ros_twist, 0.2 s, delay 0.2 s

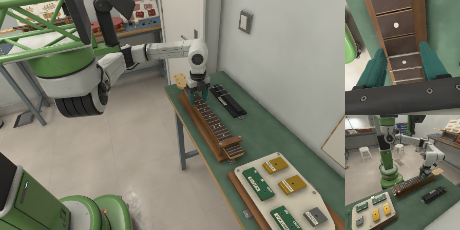R 746 174 82, 0 0 -100, 100 3 0, 55. Base. Camera 464 -490 662, 16 72 -68, 95 -30 -9

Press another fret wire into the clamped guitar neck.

twist: {linear: {x: 0.000, y: 0.000, z: 0.020}, angular: {x: 0.00, y: 0.00, z: 0.00}}
gripper: {position: 0.065}
cmd_vel: {linear: {x: 0.000, y: 0.000}, angular: {z: 0.00}}
